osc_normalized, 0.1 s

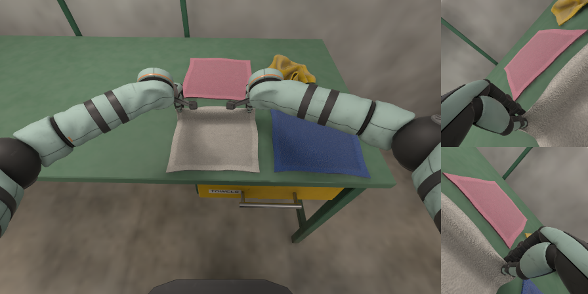R 646 -90 881, 14 0 -99, 99 -1 14, 0, tips 13 31 106, 18 44 106, 7 43 106. L 649 127 880, 14 0 -99, -99 2 -14, 0, tips 13 -31 105, 18 -43 106, 3 -40 106. Base. Head 0 45. Camera 150 0 1342, 60 0 -80, 0 -100 0

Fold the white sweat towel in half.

[-0.017, 0.000, 0.015, 0.000, -0.027, 0.000, 1.00, 0.000, 0.000, 0.000, 0.000, 0.000, 0.000, 0.000, 0.000, 0.000, -0.017, 0.000, 0.019, -0.001, -0.027, 0.000, 1.00, 0.000, 0.000, 0.000, 0.000, 0.000, 0.000, 0.000, 0.000, 0.000, 0.000, 0.000, 0.000, 0.000, 0.000]
